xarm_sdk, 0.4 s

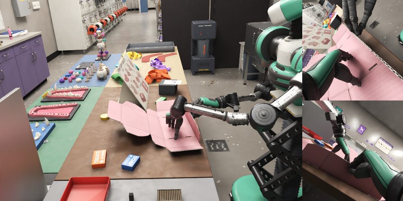R 496 -1 867, 73 14 -67, 67 9 74, 0, tips 15 40 125, 21 50 125, 4 49 124, -13 51 121, -28 53 110. L 594 67 816, 13 -1 -99, 1 100 -1, 86, tips 13 2 126, 21 -99 126, 4 -100 125, -13 -102 122, -28 -101 104. Base. Camera 663 1178 1476, 4 -92 -40, -100 -2 -5
right.set_servo_cartesian([496.3, -1.4, 866.9, 132.3, -1.7, 99.6])
right.set_gripper_position(0)
right.move_thumb(14.6, 40.3, 124.6)
right.move_index(21.4, 49.8, 125.3)
right.move_middle(4.2, 48.7, 124.1)
right.move_ring(-12.5, 50.6, 121.5)
right.move_little(-27.7, 53.0, 109.5)
left.set_servo_cartesian([593.7, 66.8, 816.3, -179.4, 7.7, 179.5])
left.set_gripper_position(762)
left.move_thumb(12.8, 1.8, 125.7)
left.move_index(20.5, -99.0, 126.3)
left.move_middle(3.8, -99.5, 125.4)
left.move_ring(-12.5, -101.9, 121.9)
left.move_little(-27.7, -101.1, 104.0)
base.move(0.0, 0.0, 0.0)

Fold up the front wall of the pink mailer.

right.set_servo_cartesian([525.0, 9.2, 847.8, 143.5, -1.1, 97.6])
right.move_thumb(14.9, 44.3, 122.8)
right.move_index(21.2, 48.3, 124.7)
right.move_middle(4.3, 49.2, 124.4)
right.move_ring(-12.6, 51.0, 121.6)
right.move_little(-27.6, 53.0, 109.5)
left.set_servo_cartesian([593.5, 67.1, 811.8, -179.2, 7.3, 179.5])
left.set_gripper_position(781)
left.move_thumb(15.3, 3.8, 125.6)
left.move_index(21.5, -99.0, 126.3)
left.move_middle(3.8, -101.0, 125.4)
left.move_ring(-12.5, -101.2, 122.0)
left.move_little(-27.6, -101.3, 104.0)
base.move(-0.1, 0.1, 0.0)
